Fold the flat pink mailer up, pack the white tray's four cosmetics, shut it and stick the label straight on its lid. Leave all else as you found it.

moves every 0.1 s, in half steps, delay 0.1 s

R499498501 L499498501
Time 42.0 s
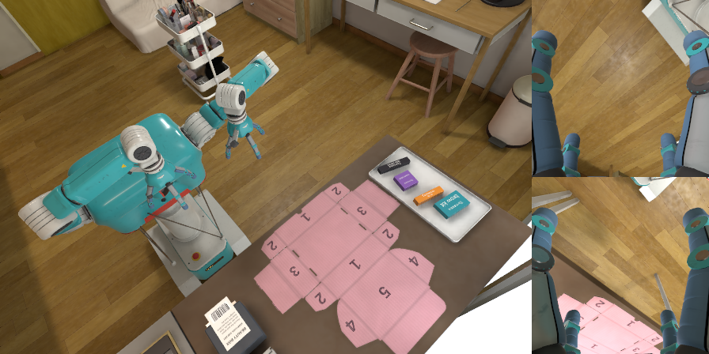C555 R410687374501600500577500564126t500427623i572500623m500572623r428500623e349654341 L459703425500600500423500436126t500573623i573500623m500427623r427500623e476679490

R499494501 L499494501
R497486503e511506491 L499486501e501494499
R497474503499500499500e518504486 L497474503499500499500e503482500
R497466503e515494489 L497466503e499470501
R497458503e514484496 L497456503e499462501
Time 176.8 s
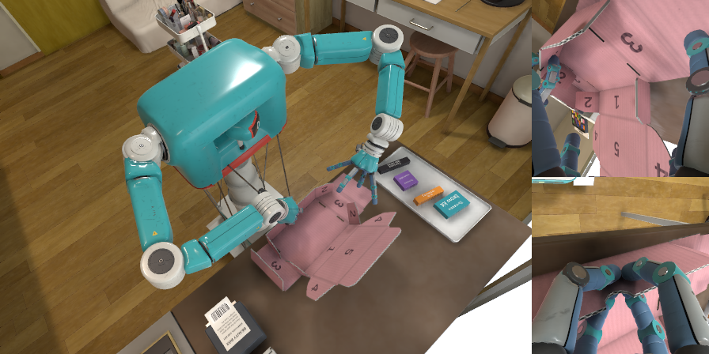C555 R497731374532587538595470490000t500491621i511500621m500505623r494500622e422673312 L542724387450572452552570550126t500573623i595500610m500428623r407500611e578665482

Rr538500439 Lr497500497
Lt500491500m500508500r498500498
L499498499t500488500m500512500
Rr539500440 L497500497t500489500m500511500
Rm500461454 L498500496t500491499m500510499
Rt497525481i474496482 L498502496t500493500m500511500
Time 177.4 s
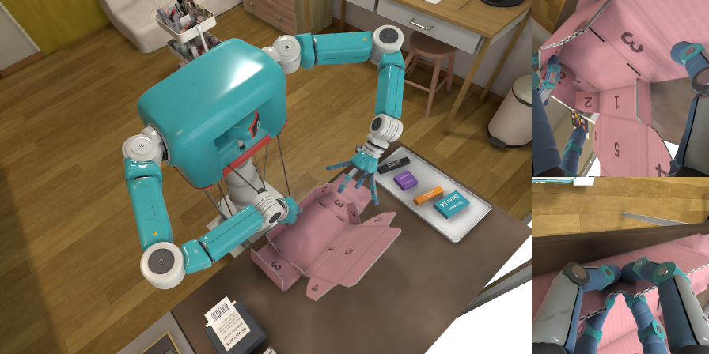C555 R497732374532587538595470489000t500491621i511500621m500505623r494500622e422673312 L542724386450572452552570550108t500561623i596500609m500439624r406500611e578665482

Rt497525481i474496482 L498502496t500494500m500511500
Rt497525481i474496482 L498502496t500495500m500512500
Rt497525481i474496482 L497502495t500494500m500511500
Rt497525481i474496482 L497502495t500493500m500511500
Rt497525481i474496482 L497500495t500492500m500512500
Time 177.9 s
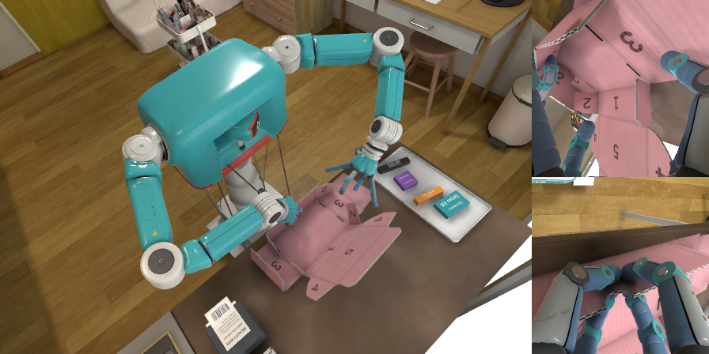C555 R497732374532587538595470489000t500491621i511500621m500505623r494500622e422673312 L541725385450572452552570550080t500550623i596500609m500457623r406500611e578666480

Rt497525481i474496482 L496500496t500492500m500512500
Rt497525481i474496482 L496502496501500501500t500492500m500512500
Rt497525481i474496482 L498504496t500490500m500506500
Rt497525481i474496482 L498504496t500488500m500506500
Rt497525481i474496482 L497504497501502501500t500488500
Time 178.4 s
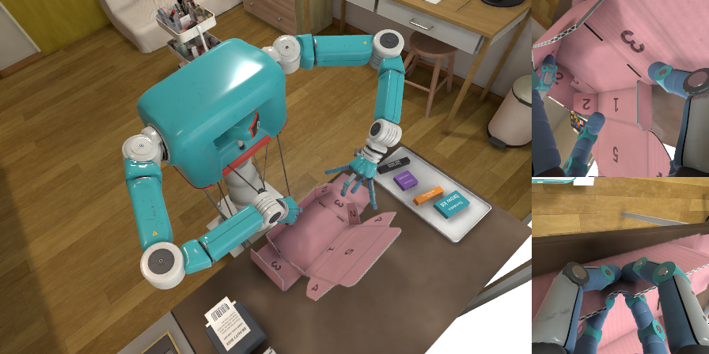C555 R497732374532587538595470489000t500491621i511500621m500505623r494500622e422673312 L540726384449572453551570550056t500539623i596500609m500469623r406500611e577667479

Rt497525481i474496482 L494504498t500496499m500508498
Rt497525481i474496482 L496504496501502501500t500486495i498500502m500523490r500500499
Rt497525481i474496482 L496504496t500496499i499500500m500505498r498500498
Rt497525481i474496482 L496504496501502501500t500487496i498500502m500514494r499500499
Rt497525481i474496482 L497504497t500503503i501500499m500488505r497500497
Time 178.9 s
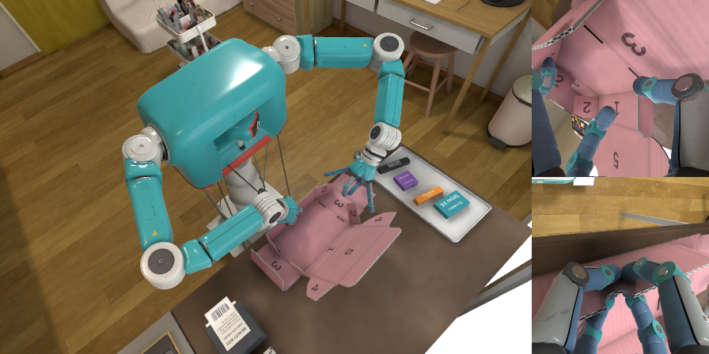C555 R497732374532587538595470489000t500491621i511500621m500505623r494500622e422673312 L539728383447572454551570550027t500524621i594500610m500484619r408500612e577668477

Rt497525481i474496482 L497504497501500501500i503500497
Rt497525481i474496482 L494504498503502503500t500506503i503500497
Rt497525481i474496482 L494504498r494500495
Rt497525481i474496482 L496504496i503500497
Rt497525481i474496482 L496506496501502501500r497500497
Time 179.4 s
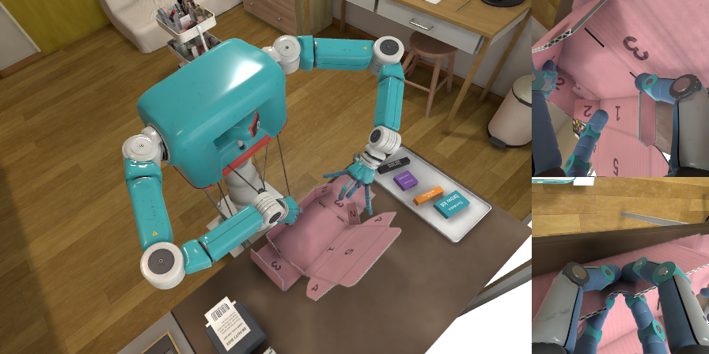C555 R497732374532587538595470489000t500491621i511500621m500505623r494500622e422673312 L538730382446572456551569551039t500527623i594500611m500474623r407500611e577670475

Rt497525481i474496482 L494506495503502503500r498500498
Rt497525481i474496482 L493506493503502503500
Rt497525481i474496482 L493506493503502503500r497500497
Rt497525481i474496482 L495506493501502501500
Rt497525481i474496482 L494506492501502501500
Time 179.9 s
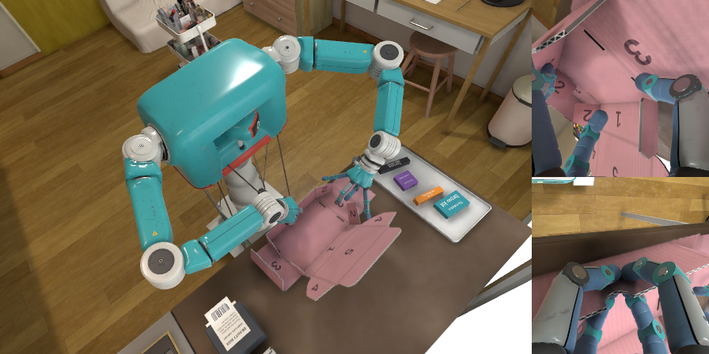C555 R497732374532587538595470489000t500491621i511500621m500505623r494500622e422673312 L536732380443571459550569551040t500527623i594500611m500473623r406500610e577672472

Rt497525481i474496482 L493506493503504503500
Rt497525481i474496482 L493506493503504503500
Rt497525481i474496482 L493506493503502503500
Rt497525481i474496482 L494506495503502503500
Rt497525481i474496482 L496504496
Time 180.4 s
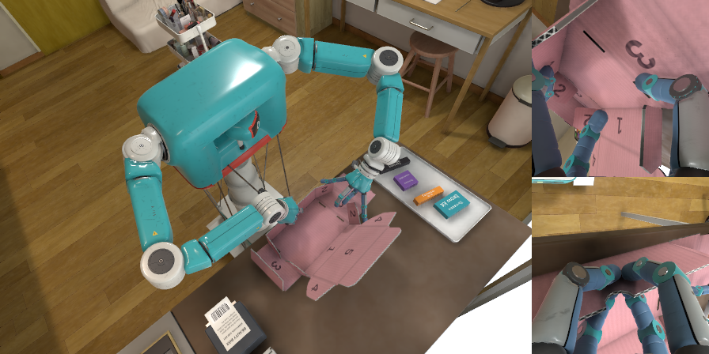C555 R497732374532587538595470489000t500491621i511500621m500505623r494500622e422673312 L534734378440571463550569552040t500527623i594500610m500473623r406500610e576675468

Rt497525481i474496482 L496502496i502500498
Rt497525481i474496482 L497502497500500500500i503500497
Rt497525481i474496482
Rt497525481i474496482 L500498500
Rt497525481i474496482
Rt497525481i474496482
Rt497525481i474496482 L499498499
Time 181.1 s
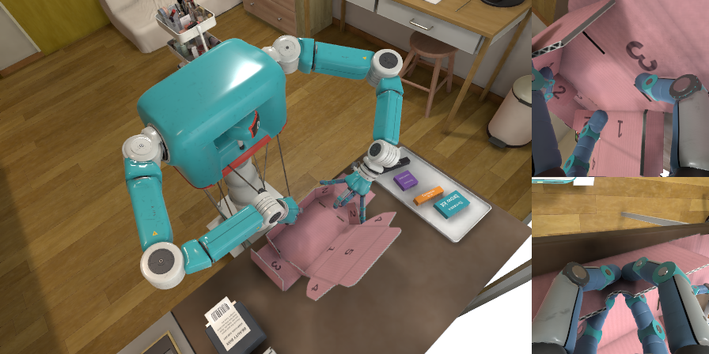C555 R497732374532587538595470489000t500491621i511500621m500505623r494500622e422673312 L533735378440571463550569552040t500527623i594500610m500473623r406500610e575675467

Rt497525481i474496482 L494500498501502501500
Rt497525481i474496482 L488500495503504503500
Rt497525481i474496482 L484502491503504503500
Rt497525481i474496482 L481502488e497496479
Rt497525481i474496482 L481502488i502500499e497496479
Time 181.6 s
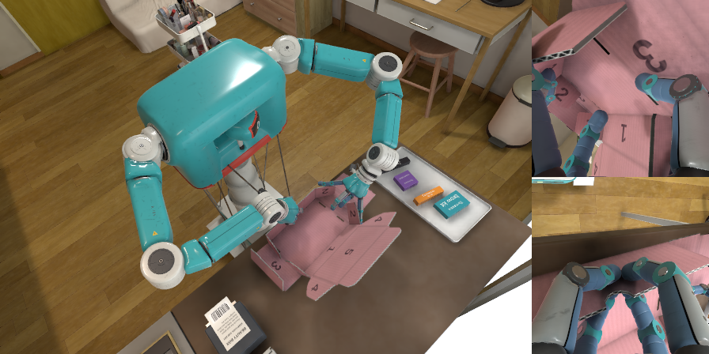C555 R497732374532587538595470489000t500491621i511500621m500505623r494500622e422673312 L530736376438570466550569552040t500527623i594500610m500473623r406500610e575676463

Rt497525481i474496482 L484500491r496500496e498500487
Rt497525481i474496482 L484498497497502497500i502500498e498502496
Rt496525481i474495481m501462455r539499439 L484498500496502496500r497500497
Rt500529475i466500465m500461454r538500456 L486498501494502495500r499500499
R497514503500498503500 L487498502494502495500
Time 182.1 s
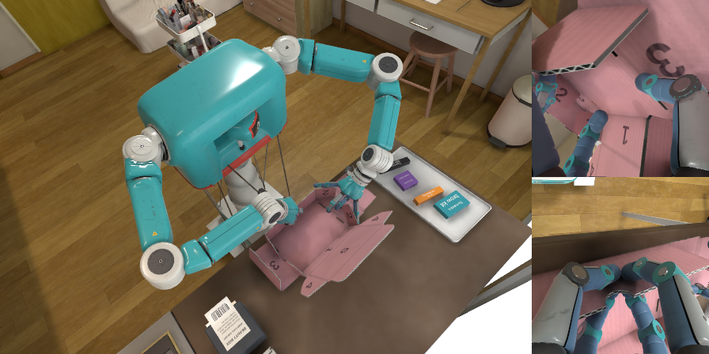C555 R497732374532587538595470489000t500491621i511500620m500505623r495500622e421673312 L527736375440571464551569551040t500527623i596500608m500473623r402500607e575675462

L487498502493500496500r499500499
L487498499493498496500
L487498497493496493500
L487496494493492493500
L487494494493490493500r501500500
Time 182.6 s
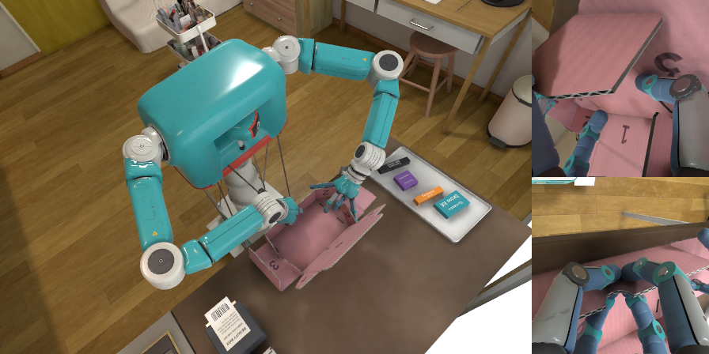C555 R497732373531587538595471489000t500491621i511500620m500505623r495500622e421673312 L525737375445572458552569550040t500527623i596500608m500473623r401500606e575674464

L488494495494492495500
L490494496494496498500r501500501
Lr501500500
Lr501500501
Lr501500500
